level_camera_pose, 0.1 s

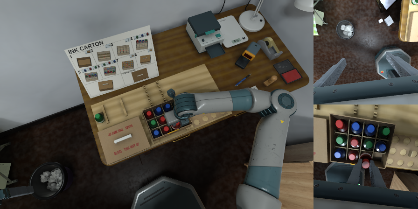R 104 859 205, 0 100 0, 93 0 37, 24. L -490 694 -106, 0 100 0, 88 0 48, 128. Base. Camera 993, 1 95 32, 100 -1 0
R526715301500600500593500537024 L378673224500600500588500548128 B500500500

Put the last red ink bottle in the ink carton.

R526724301500600500593500537001
